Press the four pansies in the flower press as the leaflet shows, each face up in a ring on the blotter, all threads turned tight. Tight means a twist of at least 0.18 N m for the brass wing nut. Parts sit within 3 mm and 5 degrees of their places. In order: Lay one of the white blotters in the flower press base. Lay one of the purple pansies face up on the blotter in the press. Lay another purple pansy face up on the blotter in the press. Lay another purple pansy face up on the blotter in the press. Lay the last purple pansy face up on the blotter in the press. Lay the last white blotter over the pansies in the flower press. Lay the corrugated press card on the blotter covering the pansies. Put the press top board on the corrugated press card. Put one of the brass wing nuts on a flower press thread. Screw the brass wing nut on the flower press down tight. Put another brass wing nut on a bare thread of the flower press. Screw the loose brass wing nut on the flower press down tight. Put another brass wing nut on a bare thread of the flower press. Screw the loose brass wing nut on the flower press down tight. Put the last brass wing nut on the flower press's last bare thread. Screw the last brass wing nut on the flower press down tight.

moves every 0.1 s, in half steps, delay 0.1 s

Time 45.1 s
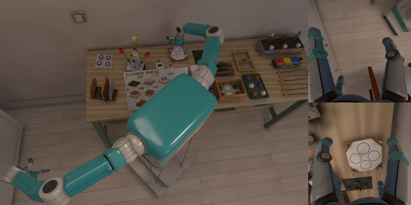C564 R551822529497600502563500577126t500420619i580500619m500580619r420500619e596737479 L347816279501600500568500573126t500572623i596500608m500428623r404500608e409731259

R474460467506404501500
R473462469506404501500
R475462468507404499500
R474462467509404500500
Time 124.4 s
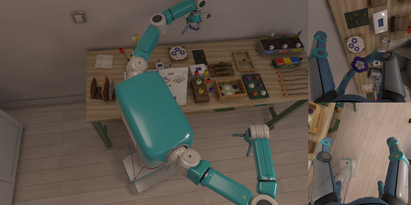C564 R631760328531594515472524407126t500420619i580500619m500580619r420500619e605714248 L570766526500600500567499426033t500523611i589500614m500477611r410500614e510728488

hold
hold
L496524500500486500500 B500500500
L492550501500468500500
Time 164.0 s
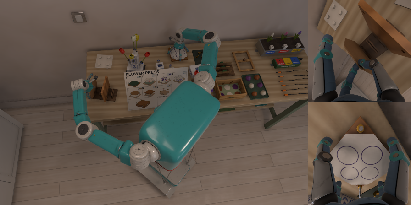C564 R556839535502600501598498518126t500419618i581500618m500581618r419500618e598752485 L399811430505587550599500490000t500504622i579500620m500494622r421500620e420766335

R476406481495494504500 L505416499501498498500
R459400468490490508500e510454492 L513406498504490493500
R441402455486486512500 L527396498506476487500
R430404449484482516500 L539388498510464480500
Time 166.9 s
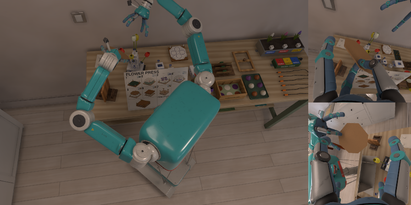C564 R475725476454567442542574552126t500418617i583500617m500583617r417500617e558723480 L450732435498565576546433558000t500504622i576500622m500494622r424500622e423733338

R446526428500502500500
R436532417e475508494
R446528428e472502492
R462516447
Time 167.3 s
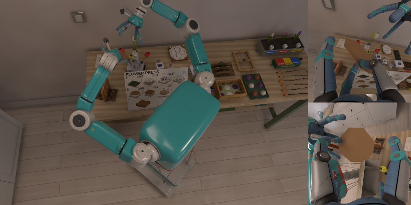C564 R464731462454567442543574551126t500418617i583500617m500583617r417500617e554725479 L450732435498565576546433558000t500504622i576500622m500494622r424500622e423733338

R482508473
R496502491
hold
R503496499
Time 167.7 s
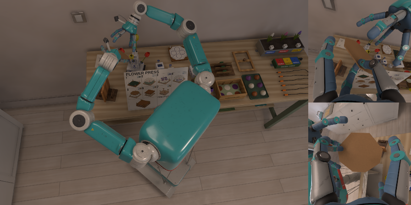C564 R459734455454567442543574551126t500418617i583500617m500583617r417500617e550726478 L450732435498565576546433558000t500504622i576500622m500494622r424500622e423733338

hold
Lt500474477
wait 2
R492510486500502500500t500501501i497500502m500496502r503500502
R483524474503504499500t500504502i491500504m500491504r509500504
R480532467503504499500t500501501i497500502m500497502r503500502
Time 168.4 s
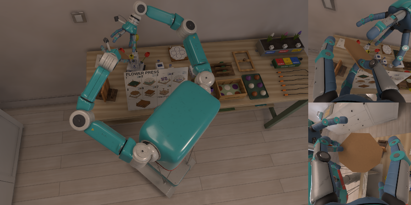C564 R458734454453567442543574551126t500418617i582500618m500582618r417500617e550726478 L450732435498565576546433558000t500504622i576500622m500494622r424500622e423733338

R479530469503504499500i502500499m500502499r498500499
R482524475r496500498
R486518480500502500500t500503502i497500502m500497502r503500502
R494510487t500511505i489500504m500490504r511500504
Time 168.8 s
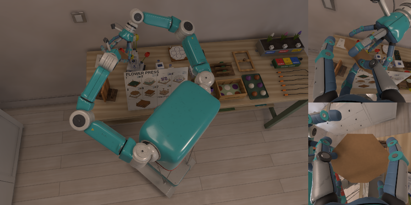C564 R453742448452568445545573551126t500419618i581500619m500580619r419500618e547728478 L450732435498565576546433558000t500504622i576500622m500494622r424500622e423733338

Rt500504502i495500502m500496502r505500502
Rt500501501i499500501m500499501r501500501
Rt500500501i497500502m500499502r504500502
Ri496500502m500503499
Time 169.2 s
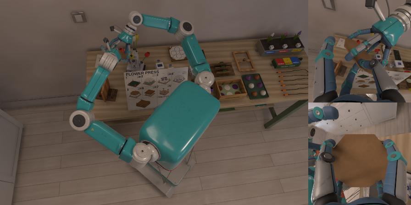C564 R452743447452568445545573551126t500424621i575500621m500576621r425500621e547728478 L450732435498565576546433558000t500504622i576500622m500494622r424500622e423733338

Rt500505502i503500499r504500502
Rt500502501i495500502m500495502r505500502
Rt500505502i489500504m500488505r511500504
Rt500505502i486500505m500487505r512500504
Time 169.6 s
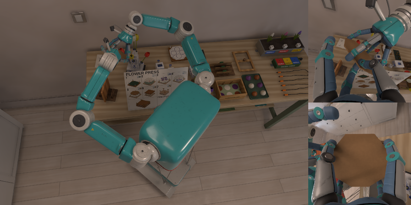C564 R452743447452568445545573551126t500427623i575500622m500576621r428500623e547728478 L450732435498565576546433558000t500504622i576500622m500494622r424500622e423733338

Rt500506502i489500504
Rm500492503
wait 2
Lt500486490m500523483
Lt500499500m500501500
Lt500501500m500499500
Lt500502500m500498500
Lt500503499m500497499
Lt500506499i506500497m500495499r494500497
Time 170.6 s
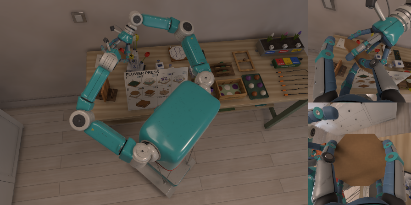C564 R452743447452568445545573551126t500428623i573500623m500573623r429500623e547729478 L450732435498565576546433558001t500506623i576500622m500492623r424500622e423733338

Lt500506501i512500493m500494500r488500493
Lt500505501i516500490m500496500
Lt500503501m500498501r489500493
Ri489499503m499491503r511499503 Li509500493r491500493
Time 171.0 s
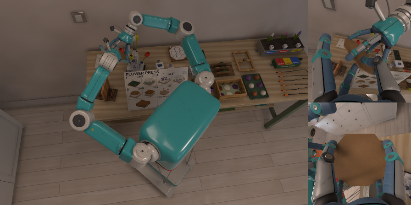C564 R452743447452568445545573551126t500428623i573500623m500573623r429500623e547729478 L450732435498565576546433558013t500512623i586500616m500486622r415500617e423733338

Ri489499503m499491503r511499503 L503488488t500505500i506500495m500495500r492500494
Ri489499503m499492503r512499503 L503472467t500505500r494500495
Ri489499503m499492502r511499503 L497470454498502503500m500496500
Ri489499503m499492502r511499503 L491486453495508509500
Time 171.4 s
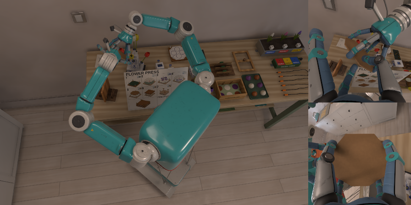C564 R452743447452568445545573551126t500428623i573500623m500573623r429500623e547728478 L450728431498565576547433558022t500518623i595500609m500483623r405500609e421731334

R513504506i489499504m499492503r511499504 L479522464490518517500
R538516518502502497500i490498504m499492503r511498503 L468566483484528527500
R563528531503504490500i490498504m499492503r512498503 L462594493478536533500
R580536541506506487500i489498503m499492503r512498503e574500521 L458604496477542535500
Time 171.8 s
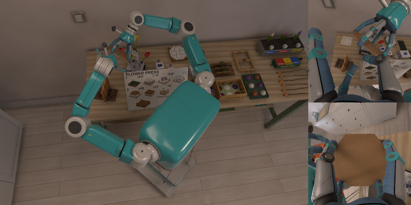C564 R457746450453570446547572551126t500428623i573500623m500573623r429500623e554730481 L444738425499572570566448555024t500519623i596500609m500482623r404500608e418736330

R588540544507508485500i489498503m499492503r511498503 L456608495478544533500
R591540543506510483500i489498503m499492503r511498503 L455610494479546532500
R593542544507510481500i490498504m499492503r511498504 L455608494480548530500
R592542546506510483500i490498504m499492503r511498504 L455608497479550527500
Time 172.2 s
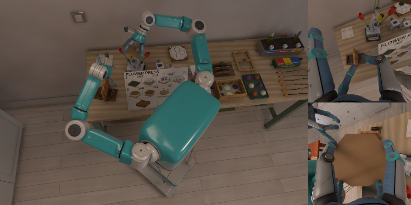C564 R474754458457576451557565550126t500428623i573500622m500573623r429500623e568730484 L436759423501581558588472538024t500519623i596500609m500482623r404500608e416743328

R590542545508510484500i489498504m499492503r512498504 L456608495480550525500
R590542545508510484500i489498503m499493503r512498503 L456606495481550524500
R590540545508510484500t499506502i489498503m499493503r512498503 L463592496483542520500
R591540547508510484500i490498503m499493503r511498503 L472570497487530513500
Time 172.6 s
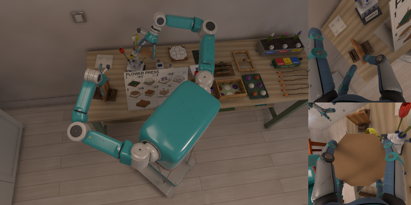C564 R496766470464584460570553548126t500428623i573500623m500573623r429500623e589731484 L424787422504591542600495501024t500519623i596500609m500481623r404500608e416754330

R585534556508510484500i490498503m499492502r511498503 L483542497493518508500
R578528568509510485500i490498503m499492502r511498503e546494486 L495516497
R566518580509510485500i490498503m499493502r511498503
R555510591509512485500i490498504m498493503r511498503
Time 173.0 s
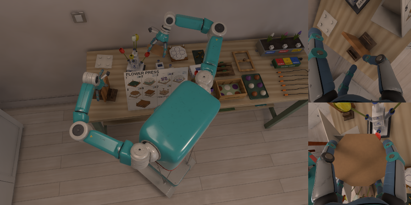C564 R514774484472590468579541545126t500428623i573500622m500573623r429500623e599731481 L421795422504593537599500490024t500519623i596500609m500481623r404500608e417756331

R548512594509512485500i490498504m498493503r511498503
R547520593509512485500i489498504m498493503r511498503
R550536584508512486500i489498503m498493503r511498503
R551556570510512487500i489498503m498493502r511498503
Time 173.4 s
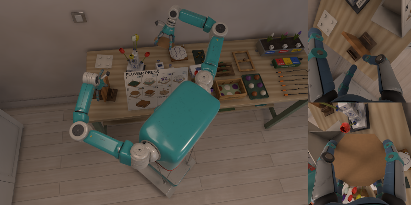C564 R525778505480595476587529539126t500428623i573500623m500574623r429500623e599733482 L421795422504593537599500490024t500519623i596500609m500481623r404500608e417756330

R552572557511512486500i490498503m498493502r512498503
R549580546511512486500i490498503m498493502r512498503
R548584541512512488500i490498503m498493503r511498503
R549588539512512488500i490498504m498493503r511498504
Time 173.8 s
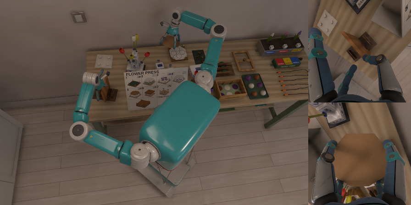C564 R535792517487598483592518534126t500428623i573500622m500573623r429500623e600736482 L421795422504593537600500490024t500519623i596500609m500481623r404500608e417756330

R551588540512512488500i490498504m498493503r511498504e503518502
R549586539512512488500t499506502i490498503m498493502r512498503e498518503
R549586539512512488500t499506502i490498503m498493502r512498503e498524503
R550588537512512488500t499506502i490498503m498493502r512498503e494530506
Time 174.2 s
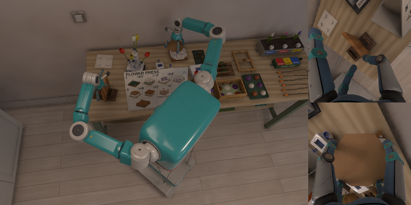C564 R546812526495600492596507526126t500428623i573500623m500573623r429500623e601740483 L421795422504593537600500490024t500519623i596500609m500481623r404500608e417756330

R545576534511512493500t499506502i490498503m498493502r511498503e490528508
R536560526508508495500t499506502i490498503m498493503r511498503
R523536516505504496500t499506502i490498503m498494503r511498503
R510514506t499506502i490498503m498493503r511497503
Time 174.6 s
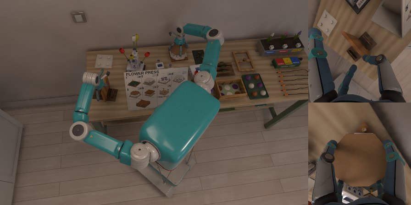C564 R556831534501600500598499518126t500429623i573500622m500574622r429500623e599747484 L421795422504593537600500490024t500519623i596500609m500481623r404500608e417756330

Rt499506502i490498503m498493502r511498503
Rt499506502i490498503m498493502r511498503
Rt499506502i490497503m498493502r512497503
R500496500t499506502i490497504m498494503r512497504
Rt499506502i490497504m498494503r511497504
